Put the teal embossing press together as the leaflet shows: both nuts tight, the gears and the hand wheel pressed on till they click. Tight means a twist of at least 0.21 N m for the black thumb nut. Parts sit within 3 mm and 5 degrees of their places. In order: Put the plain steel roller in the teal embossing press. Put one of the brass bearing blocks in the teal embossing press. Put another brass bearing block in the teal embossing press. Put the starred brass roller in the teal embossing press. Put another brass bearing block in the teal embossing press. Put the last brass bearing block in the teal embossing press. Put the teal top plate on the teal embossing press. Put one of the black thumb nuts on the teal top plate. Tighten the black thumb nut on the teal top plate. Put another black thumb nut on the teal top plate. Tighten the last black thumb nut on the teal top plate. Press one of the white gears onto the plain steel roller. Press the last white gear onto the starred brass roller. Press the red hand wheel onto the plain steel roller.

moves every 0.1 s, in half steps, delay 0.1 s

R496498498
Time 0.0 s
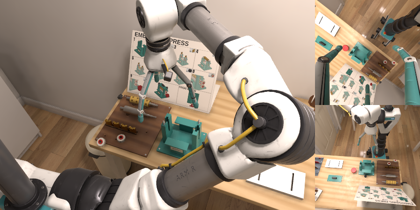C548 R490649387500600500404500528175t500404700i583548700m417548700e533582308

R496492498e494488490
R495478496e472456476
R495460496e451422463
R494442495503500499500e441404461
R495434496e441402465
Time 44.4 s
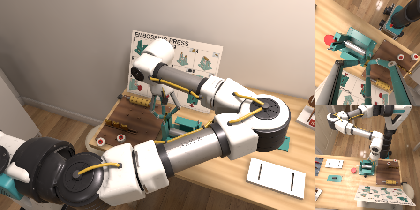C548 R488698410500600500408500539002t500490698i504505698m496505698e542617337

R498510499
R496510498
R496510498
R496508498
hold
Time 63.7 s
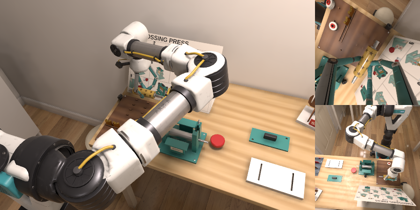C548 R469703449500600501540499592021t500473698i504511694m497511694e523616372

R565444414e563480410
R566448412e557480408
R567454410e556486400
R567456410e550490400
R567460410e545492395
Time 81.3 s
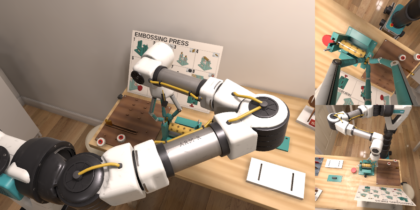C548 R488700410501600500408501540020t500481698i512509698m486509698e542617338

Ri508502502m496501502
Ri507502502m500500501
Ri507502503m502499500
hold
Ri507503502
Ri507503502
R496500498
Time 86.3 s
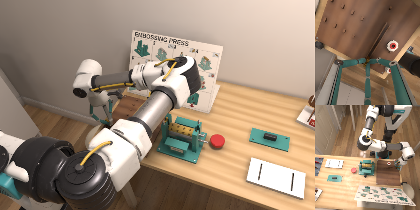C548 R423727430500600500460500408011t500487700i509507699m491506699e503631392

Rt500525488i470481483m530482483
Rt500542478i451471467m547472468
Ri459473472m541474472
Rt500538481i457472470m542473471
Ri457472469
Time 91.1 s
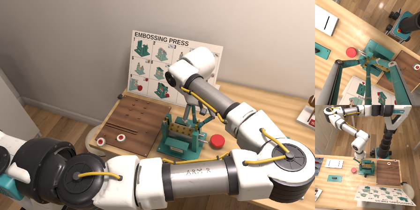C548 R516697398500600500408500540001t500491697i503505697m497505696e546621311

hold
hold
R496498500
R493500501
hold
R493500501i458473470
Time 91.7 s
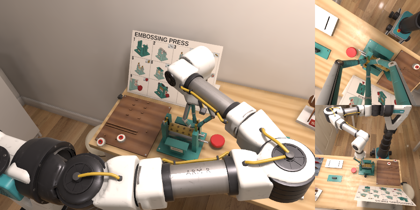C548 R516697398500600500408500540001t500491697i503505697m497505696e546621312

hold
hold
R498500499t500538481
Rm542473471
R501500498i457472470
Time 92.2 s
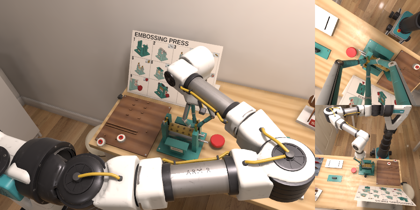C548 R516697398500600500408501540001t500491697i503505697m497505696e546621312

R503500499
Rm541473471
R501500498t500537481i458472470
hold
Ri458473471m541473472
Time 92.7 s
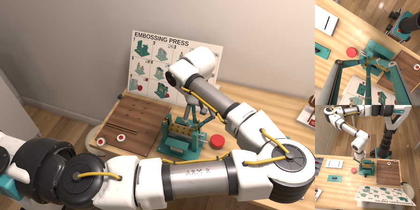C548 R516697398500600500408500540001t500491697i503505697m497505696e546621311

Ri458472470m541473471
Rt500537481i457472469
R498500499
R498504499t500538481m542472470
R498508499
R498510499
R496510498
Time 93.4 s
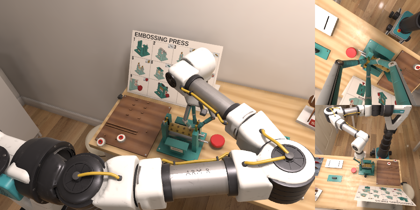C548 R516699398500600500408500540001t500491697i503506697m497506696e546621311

R496510500t500537481
R496508500m542472471
hold
hold
Rt500538481m542472470
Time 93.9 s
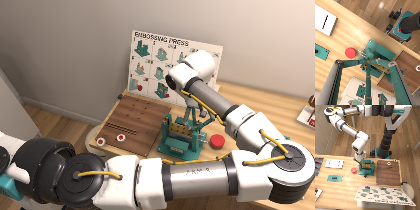C548 R516701398500600500408500540001t500491697i503505697m497505696e546622311

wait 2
Rt500520492i477485487m523485488
Rt500500499i500500501m500500501
Rt500499500i501500500m499500500
R498498499t500499500i501500500m499500500
Rt500499500i501501499m499500499
Rt500499500i502501500m499501500
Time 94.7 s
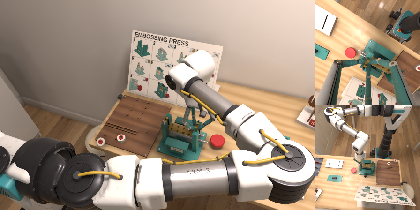C548 R516701398500600500408500539007t500488698i505507698m495507697e546622311

Rt500494501i508503501m493503501
Rt500493501i510503502m491503502
Rt500495502i513503503m488503503
Ri512503503m489503503
Ri510503503m490503503
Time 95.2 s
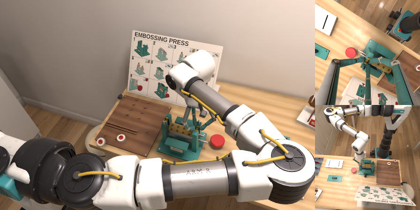C548 R516700398500600500408500540021t500481699i514508698m487509698e546622311

Ri508503502m491503502
Ri507503502
hold
Rm503499500
Ri505503502m505499499
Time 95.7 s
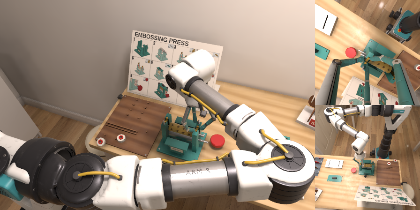C548 R516700398500600500408500540031t500481700i518509699m477512700e546622311

R496500498m505499499
R496486498
R496470498500502500500t500496500i507505503m498501500
R507454499500508500500t500493500i506504500m495503500
R522448500500518500500i501501499
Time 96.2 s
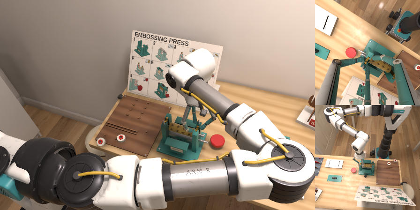C548 R516698398500600500408500540034t500478700i524513701m481511700e546621311

R554464503500536500500i498500498
R586484505500552500500i497499499
R614506507500566500500
R629520508501572498500e499508484
R635530509501576498500e499508493
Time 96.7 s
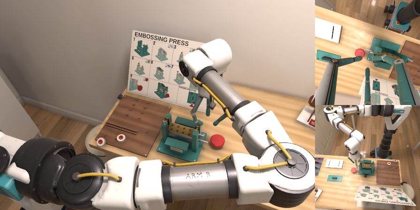C548 R532693399499600500427500568040t500474700i523513699m477513699e546621308

R635536509501578498500e500506504
R635540509499580497500e500506513
R635542509499578497500
R633544508499578497500
R631548509502578496500
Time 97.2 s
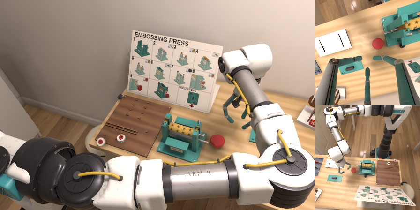C548 R562702401499600499477501597040t500474700i523513699m477513699e546622312

R623550507502576496500
R612554507502570496500
R590556505501562498500
R566556505501550498500e494518550
R537550502502534496500e496512536
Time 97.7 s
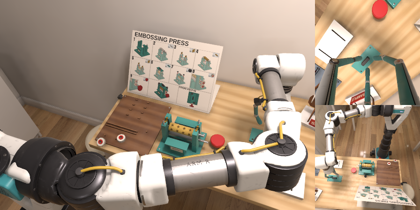C548 R587714402499600499529501596040t500474700i523513699m477513699e545626322

R515538501
R501522498
hold
R496502498500500500500
R496498498
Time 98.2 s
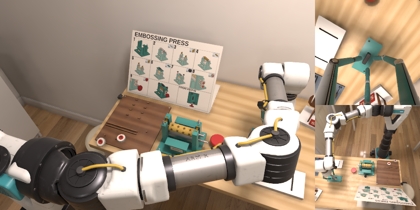C548 R591721403500600500539500592040t500474700i523513699m477513699e545627324

hold
hold
R496508498
R499520497
R498530499
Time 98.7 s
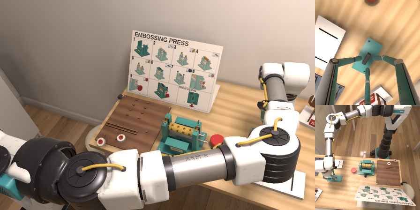C548 R591722403500600500539500592040t500474700i523513699m477513699e545628325

R498532499
R496530498
R496526498
R496516498
R496506498
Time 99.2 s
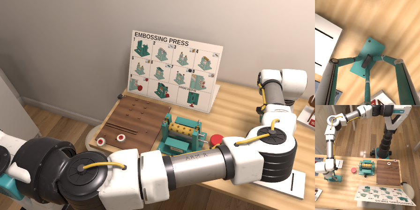C548 R591729403500600500539500592040t500474700i523513699m477513699e544630326

hold
hold
Rt500503500i498499500m502498500
Rt500509500i493496500m507496500
Rt500512500i490494500m510494500
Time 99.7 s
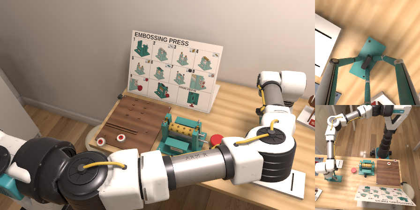C548 R591730403500600500539500592033t500478700i520512699m480512699e544630326

Rt500505499i495497499m505497499
Rt500518493i477487491m523487491
Rt500532485i462477479m538477479
Rt500542479i456471471m544471471
Ri468472477m532472477
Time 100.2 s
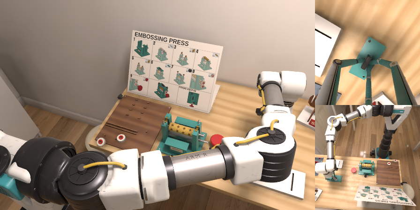C548 R591730403500600500539500592008t500485698i504508696m496508696e544630326

Rt500537483i471472480m529472480
Rt500535483i473471480m528471480
Rt500535484i474471481m527471481
Ri475472482m525471482
Ri467476478m533476478
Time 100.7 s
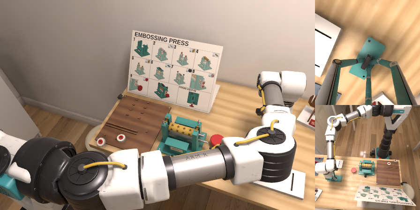C548 R591730403500600500539500592008t500485698i504507696m496507696e544630326

hold
hold
R496492498
hold
Rt500535484i468476479m532476479
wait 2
R496476498
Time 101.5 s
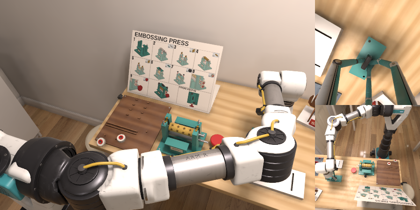C548 R591730403500600500539500592008t500485698i504508696m496508696e544630326

R495452497
R487414498
R474386499
R452370499500502500500e504460464
R428370499e503460461
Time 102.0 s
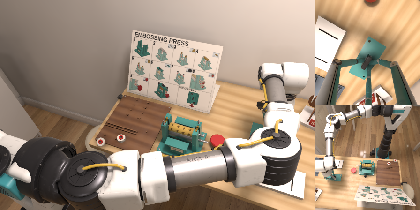C548 R589716403500600500539500592008t500485698i504508696m496508696e545625321

R401382499
R383396500
R369412500
R363424499
R356438500
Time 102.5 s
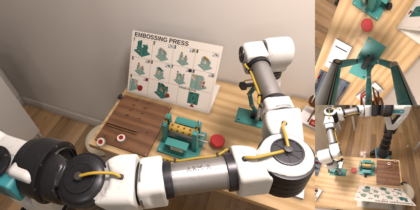C548 R567693403501600501540499592008t500485698i504508696m497508696e546620312

R352446500e498482495
R347454500
R347458500
R345466500
R347472500
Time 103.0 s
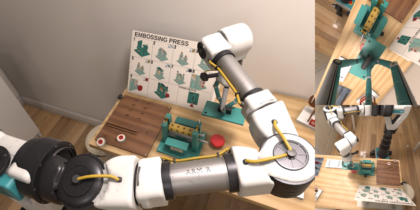C548 R535683404501600500540499592008t500485698i504508696m497508696e545616313

R352484500e495482538
R363498499e494482541
R389518501
R419536499
R452544499
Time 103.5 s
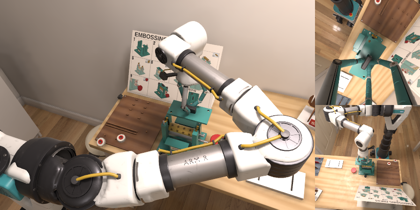C548 R507682405501600500540500592008t500485698i504508696m497508696e544613322

R477542498
R490526498
hold
hold
hold
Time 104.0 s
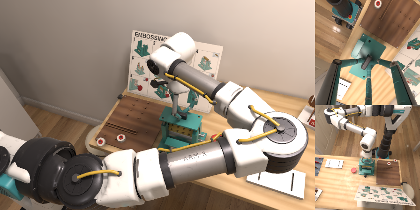C548 R503689405500600500540500592008t500485698i504508696m497508696e544615323

hold
hold
R498498499
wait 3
R496498498
R497500496
R500504496
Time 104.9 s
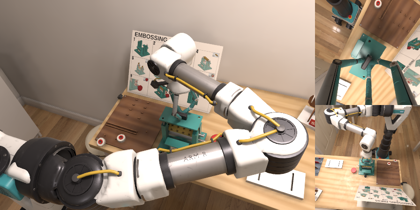C548 R503690405500600500540500592008t500485698i504508696m497508696e544616323

R500508496
R499510497
R497510496
R496510498
R496510498
